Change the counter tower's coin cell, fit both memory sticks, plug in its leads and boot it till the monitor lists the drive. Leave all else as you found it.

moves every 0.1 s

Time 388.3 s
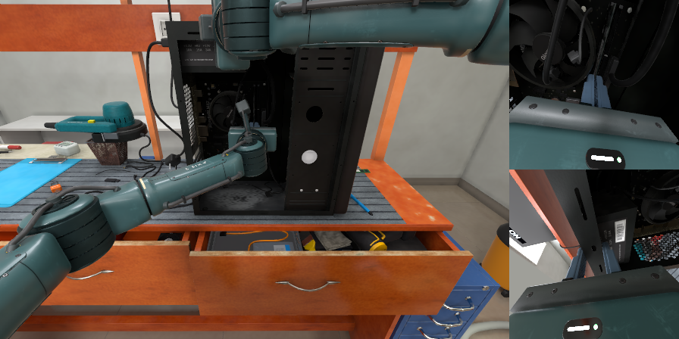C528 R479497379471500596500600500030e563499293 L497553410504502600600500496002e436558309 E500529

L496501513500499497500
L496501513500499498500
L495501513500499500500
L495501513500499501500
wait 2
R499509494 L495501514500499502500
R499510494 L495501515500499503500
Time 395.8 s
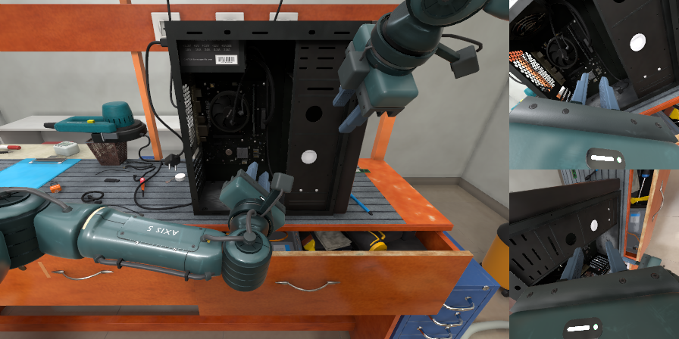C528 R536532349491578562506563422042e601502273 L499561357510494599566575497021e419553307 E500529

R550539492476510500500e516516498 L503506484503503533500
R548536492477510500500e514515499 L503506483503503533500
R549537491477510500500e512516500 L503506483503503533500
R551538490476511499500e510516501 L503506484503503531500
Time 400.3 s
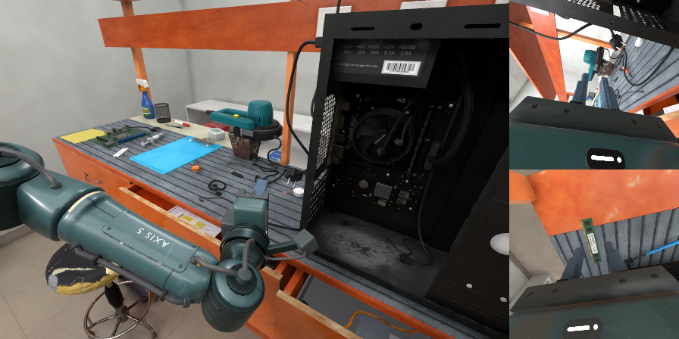C528 R667586322500600500445500416042e625535259 L501565346519498598501600502021e422538307 E500529

hold
hold
hold
hold
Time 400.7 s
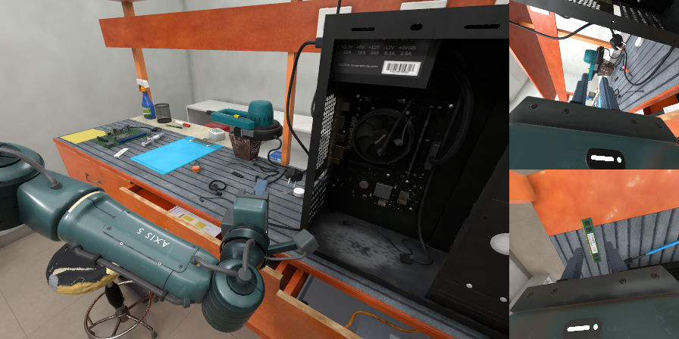C528 R667585322500600500445500416042e625535260 L501565346519498598501600502021e422538307 E500529

hold
hold
R495501504
R489503508
R481504514
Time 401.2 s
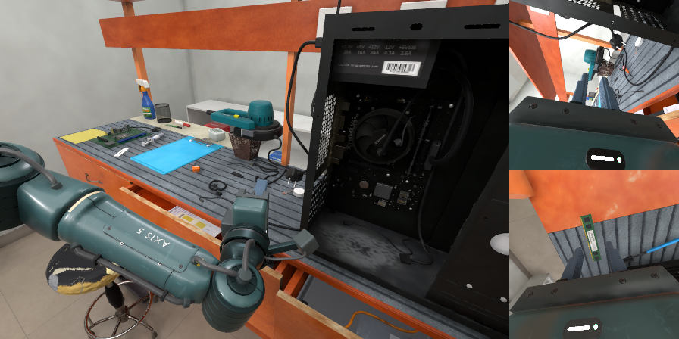C528 R665586324500600500445500416042e625536260 L501565346519498598501600502021e422538307 E500529

R476505517
R479504515500501501500
R485503510
R493502505
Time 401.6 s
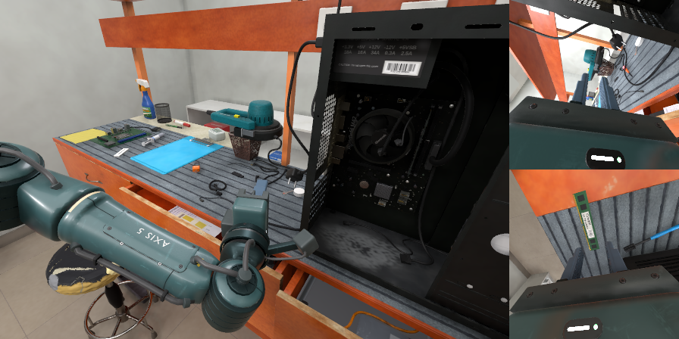C528 R656588330500600500444500417042e624536262 L501565346519498598501600502021e422538307 E500529

hold
R500500500
hold
R500501500
R504508499
R508517498
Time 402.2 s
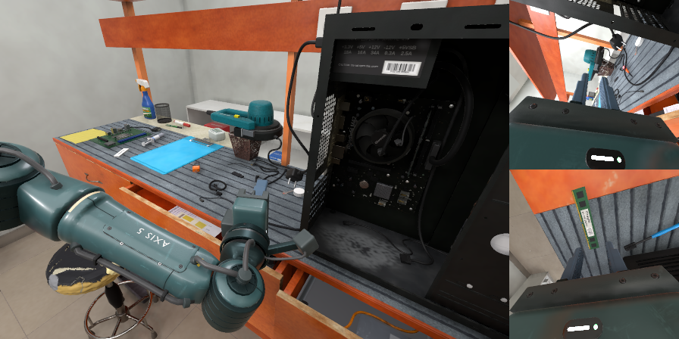C528 R656589330500600500444500417042e624536262 L501565346519498598501600502021e422538307 E500529

R510526498
R511531499
R507528500
R502519500
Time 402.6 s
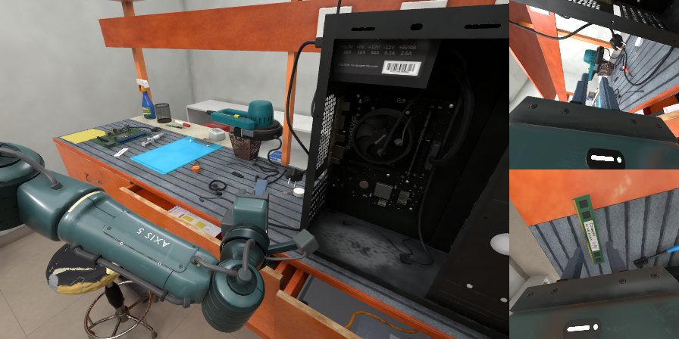C528 R660601330499600500444499417042e624540264 L501565346519498598501600502021e422538307 E500529

R500509500
hold
hold
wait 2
R500501500
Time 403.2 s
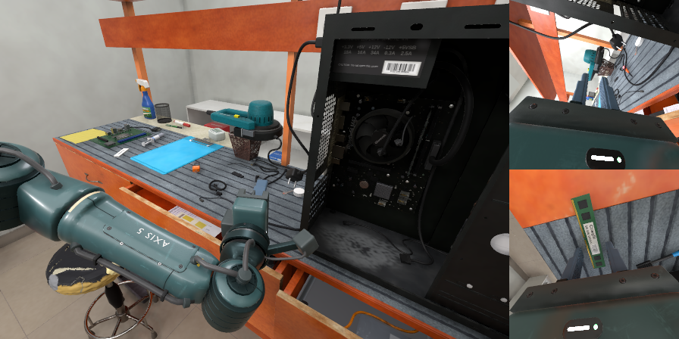C528 R660604330499600500444500417042e624541264 L501565346519498598501600502021e422538307 E500529

R500502500
R500503500
R500504500
R500504500
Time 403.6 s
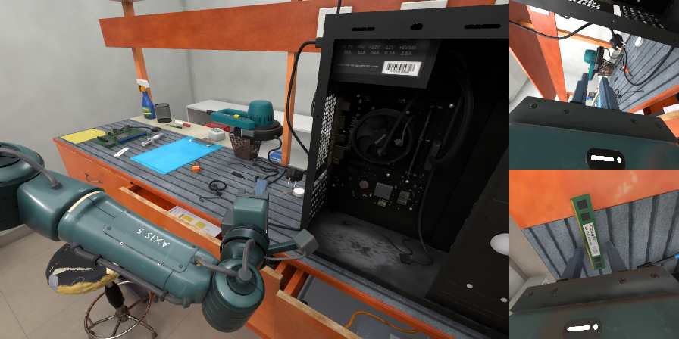C528 R660605330499600500444500417042e624542264 L501565346519498598501600502021e422538307 E500529

R500503500
R500503500
R500503500
R500503500
R500500500
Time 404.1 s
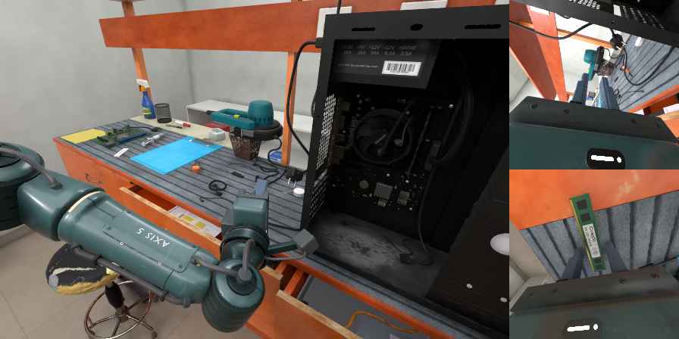C528 R660606330500600500444500417042e624542265 L501565346519498598501600502021e422538308 E500529

hold
hold
hold
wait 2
R500500499500499499496
